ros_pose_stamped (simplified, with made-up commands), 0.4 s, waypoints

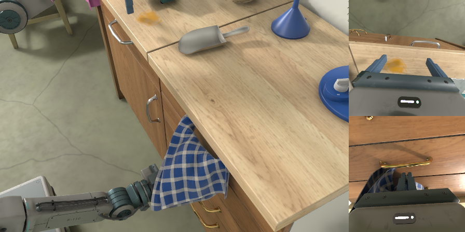R 675 -263 616, 100 0 0, 0 100 0, 5. L 724 240 884, 0 0 -100, 0 100 0, 110. Camera 435 -738 1452, 27 61 -75, 89 -46 -5
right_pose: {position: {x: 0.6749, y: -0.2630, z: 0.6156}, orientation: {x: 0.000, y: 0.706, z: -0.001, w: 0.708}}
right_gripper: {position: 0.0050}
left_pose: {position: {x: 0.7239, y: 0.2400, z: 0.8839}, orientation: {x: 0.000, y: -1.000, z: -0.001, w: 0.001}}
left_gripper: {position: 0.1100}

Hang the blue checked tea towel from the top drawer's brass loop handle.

right_pose: {position: {x: 0.6617, y: -0.2629, z: 0.5794}, orientation: {x: 0.000, y: 0.706, z: -0.001, w: 0.708}}
right_gripper: {position: 0.0000}
left_pose: {position: {x: 0.7241, y: 0.2399, z: 0.8839}, orientation: {x: 0.000, y: -1.000, z: -0.001, w: 0.000}}
